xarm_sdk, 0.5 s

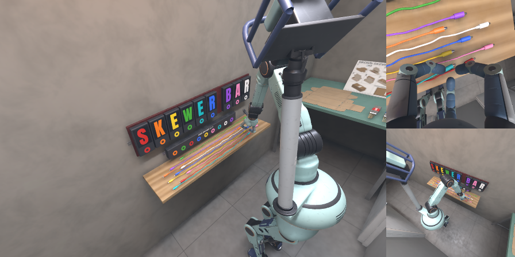R 418 -254 856, 32 -27 -91, -72 -69 -5, 22, tips 0 -19 133, 16 9 132, -17 10 133. Base. Camera -244 711 1661, 68 -47 -56, -62 -78 -10
arm.set_servo_cartesian([418.2, -254.3, 855.8, -176.7, -24.5, -47.4])
arm.set_gripper_position(132)
arm.move_thumb(0.0, -19.1, 132.8)
arm.move_index(16.3, 9.1, 132.3)
arm.move_middle(-16.6, 9.7, 132.7)
base.move(0.0, 0.0, 0.0)

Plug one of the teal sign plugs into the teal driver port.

arm.set_servo_cartesian([420.3, -253.9, 855.1, -178.5, -6.8, -35.2])
arm.move_thumb(0.0, -18.9, 132.5)
arm.move_index(16.4, 9.6, 132.2)
arm.move_middle(-16.2, 10.0, 132.2)
base.move(-0.1, -0.2, 0.0)
